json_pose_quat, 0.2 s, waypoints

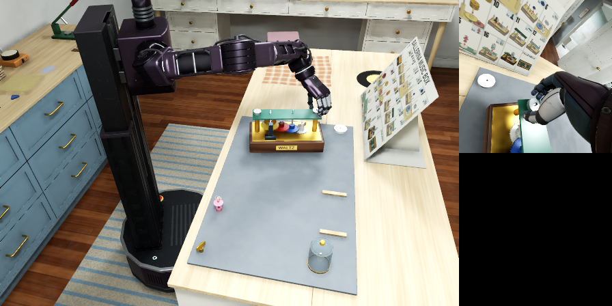R 599 -224 1023, 0 1 -100, 69 -73 0, 34, tips 13 16 104, 18 62 106, 3 62 105, -10 62 103, -23 64 92. Base. Camera 245 -1234 1704, 4 77 -64, 99 -9 -5
{"arm": {"position": [0.599, -0.224, 1.023], "rotation": [0.002, -0.930, -0.369, -0.001], "gripper": 0.034, "thumb": [0.013, 0.016, 0.104], "index": [0.018, 0.062, 0.106], "middle": [0.003, 0.062, 0.105], "ring": [-0.010, 0.062, 0.103], "little": [-0.023, 0.064, 0.092]}, "base": [0.000, 0.000, 0.000]}

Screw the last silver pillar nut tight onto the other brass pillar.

{"arm": {"position": [0.599, -0.224, 1.026], "thumb": [0.012, 0.016, 0.104], "index": [0.018, 0.063, 0.106], "middle": [0.003, 0.063, 0.105], "little": [-0.023, 0.065, 0.092]}}
